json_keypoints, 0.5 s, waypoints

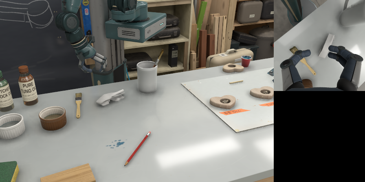R 72 -356 112, 22 34 -92, 95 15 28, 39, tips 0 -27 108, 10 27 110, -10 26 110. Camera 677 -1172 548, -41 78 -47, 89 45 -2
{"arm": {"points": [45.6, -396.6, 222.2, 43.7, -360.7, 104.0, 99.7, -352.0, 120.5], "thumb": [0.0, -26.9, 108.3], "index": [9.7, 26.6, 109.6], "middle": [-9.7, 26.3, 109.5]}}

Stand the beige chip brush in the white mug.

{"arm": {"points": [15.2, -420.5, 178.2, -8.6, -439.0, 58.3, 38.7, -403.8, 58.0], "thumb": [0.0, -26.8, 108.3], "index": [9.7, 27.6, 109.5], "middle": [-9.7, 26.3, 109.6]}}
